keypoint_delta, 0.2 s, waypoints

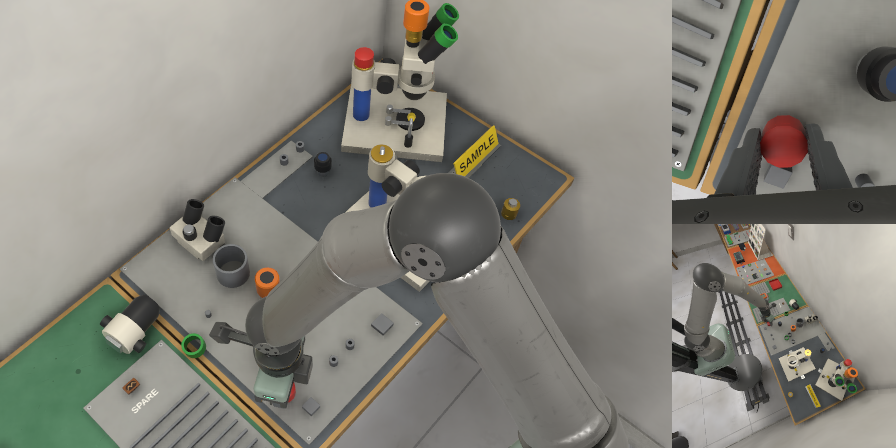R -74 1087 428, 0 100 0, 22 0 97, 34. Base. Camera 1118, 1 83 56, 100 -1 0

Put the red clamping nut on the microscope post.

R511477526503499508498499489 B500500500
